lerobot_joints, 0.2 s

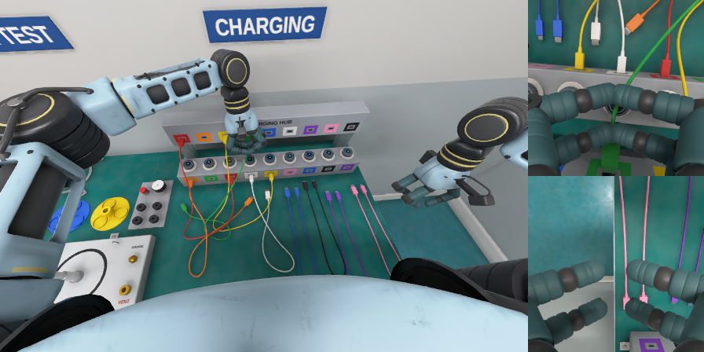R joints 88 106 -87 131 96 -100 -64, 269 -404 919, -20 0 -98, 0 100 0, 14, tips 19 -15 109, 19 15 109, -19 15 109, -19 -15 109. L joints 93 15 -93 76 108 -90 -26, 465 5 926, -24 -9 -97, -6 99 -8, 0, tips 19 3 109, 19 -6 110, -19 -8 109, -19 2 109. Torso joints 645. Base. Head -6 57. Camera 122 -8 1331, 53 -5 -84, -10 -100 0
{"right_j1.pos": 87.7, "right_j2.pos": 105.6, "right_j3.pos": -87.3, "right_j4.pos": 131.0, "right_j5.pos": 95.5, "right_j6.pos": -100.2, "right_j7.pos": -64.4, "right_grip.pos": 13, "right_thumb_x.pos": 18.6, "right_thumb_y.pos": -15.2, "right_thumb_z.pos": 109.1, "right_index_x.pos": 18.6, "right_index_y.pos": 15.0, "right_index_z.pos": 109.2, "right_middle_x.pos": -18.6, "right_middle_y.pos": 15.1, "right_middle_z.pos": 109.2, "right_ring_x.pos": -18.6, "right_ring_y.pos": -15.0, "right_ring_z.pos": 109.2, "left_j1.pos": 93.0, "left_j2.pos": 14.7, "left_j3.pos": -93.0, "left_j4.pos": 75.6, "left_j5.pos": 108.0, "left_j6.pos": -90.5, "left_j7.pos": -26.2, "left_grip.pos": 0, "left_thumb_x.pos": 18.6, "left_thumb_y.pos": 3.4, "left_thumb_z.pos": 108.7, "left_index_x.pos": 18.6, "left_index_y.pos": -5.5, "left_index_z.pos": 110.4, "left_middle_x.pos": -18.6, "left_middle_y.pos": -8.0, "left_middle_z.pos": 108.7, "left_ring_x.pos": -18.6, "left_ring_y.pos": 2.5, "left_ring_z.pos": 109.0, "t1.pos": 644.7, "forward.pos": 0.0, "left.pos": 0.0, "turn_left.pos": 0.0, "pan.pos": -5.7, "tilt.pos": 57.4}

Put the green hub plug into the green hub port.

{"right_j1.pos": 87.7, "right_j2.pos": 105.6, "right_j3.pos": -87.3, "right_j4.pos": 131.0, "right_j5.pos": 95.6, "right_j6.pos": -100.2, "right_j7.pos": -64.4, "right_grip.pos": 13, "right_thumb_x.pos": 18.6, "right_thumb_y.pos": -15.3, "right_thumb_z.pos": 109.1, "right_index_x.pos": 18.6, "right_index_y.pos": 14.9, "right_index_z.pos": 109.4, "right_middle_x.pos": -18.6, "right_middle_y.pos": 14.9, "right_middle_z.pos": 109.4, "right_ring_x.pos": -18.6, "right_ring_y.pos": -14.9, "right_ring_z.pos": 109.4, "left_j1.pos": 93.0, "left_j2.pos": 13.7, "left_j3.pos": -92.9, "left_j4.pos": 73.3, "left_j5.pos": 107.8, "left_j6.pos": -90.9, "left_j7.pos": -27.6, "left_grip.pos": 0, "left_thumb_x.pos": 18.6, "left_thumb_y.pos": -10.6, "left_thumb_z.pos": 95.8, "left_index_x.pos": 18.6, "left_index_y.pos": 16.4, "left_index_z.pos": 86.4, "left_middle_x.pos": -18.6, "left_middle_y.pos": 11.0, "left_middle_z.pos": 88.7, "left_ring_x.pos": -18.6, "left_ring_y.pos": -16.5, "left_ring_z.pos": 88.0, "t1.pos": 644.7, "forward.pos": -0.1, "left.pos": 0.0, "turn_left.pos": 0.0, "pan.pos": -5.6, "tilt.pos": 57.4}
